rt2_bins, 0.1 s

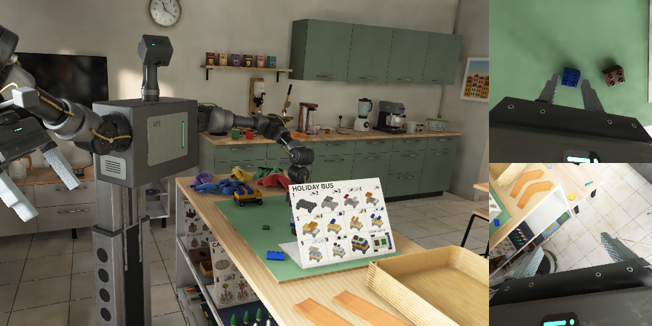R 456 -672 490, 49 27 -83, 40 -91 -6, 110. L 465 460 47, 0 0 -100, 21 -98 0, 43. Base. Camera 975 -1013 702, -45 85 -26, 88 48 5

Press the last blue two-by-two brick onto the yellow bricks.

0 128 128 128 128 128 128 0 128 128 127 128 128 128 154 128 128 128
